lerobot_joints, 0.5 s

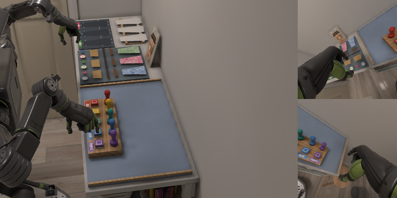R joints 129 70 -96 142 -95 91 -101, 344 -236 1029, 1 0 -100, 99 -14 1, 55, tips 15 -1 124, 15 94 125, 6 44 74, -10 40 66, -21 39 59. L joints 104 101 -70 134 88 -88 41, 318 382 1029, 0 -1 -100, -99 -13 0, 27, tips 15 -18 124, 15 -76 126, 6 -44 74, -10 -40 66, -22 -39 59. Torso joints 334. Base. Camera 368 -1354 2046, 14 77 -62, 98 -17 1
{"right_j1.pos": 128.9, "right_j2.pos": 69.5, "right_j3.pos": -95.8, "right_j4.pos": 142.1, "right_j5.pos": -94.6, "right_j6.pos": 91.5, "right_j7.pos": -101.1, "right_grip.pos": 57, "right_thumb_x.pos": 15.4, "right_thumb_y.pos": -0.9, "right_thumb_z.pos": 123.9, "right_index_x.pos": 15.3, "right_index_y.pos": 94.1, "right_index_z.pos": 125.3, "right_middle_x.pos": 6.0, "right_middle_y.pos": 43.7, "right_middle_z.pos": 73.9, "right_ring_x.pos": -9.8, "right_ring_y.pos": 40.2, "right_ring_z.pos": 65.7, "right_little_x.pos": -21.5, "right_little_y.pos": 39.2, "right_little_z.pos": 59.4, "left_j1.pos": 104.5, "left_j2.pos": 100.6, "left_j3.pos": -69.5, "left_j4.pos": 134.5, "left_j5.pos": 88.5, "left_j6.pos": -88.4, "left_j7.pos": 41.1, "left_grip.pos": 28, "left_thumb_x.pos": 15.0, "left_thumb_y.pos": -18.0, "left_thumb_z.pos": 123.9, "left_index_x.pos": 14.9, "left_index_y.pos": -75.9, "left_index_z.pos": 125.6, "left_middle_x.pos": 5.7, "left_middle_y.pos": -43.6, "left_middle_z.pos": 74.3, "left_ring_x.pos": -9.8, "left_ring_y.pos": -40.1, "left_ring_z.pos": 65.9, "left_little_x.pos": -21.7, "left_little_y.pos": -39.4, "left_little_z.pos": 59.3, "t1.pos": 334.2, "forward.pos": 0.0, "left.pos": 0.0, "turn_left.pos": 0.0}

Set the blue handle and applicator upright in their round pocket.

{"done": true}
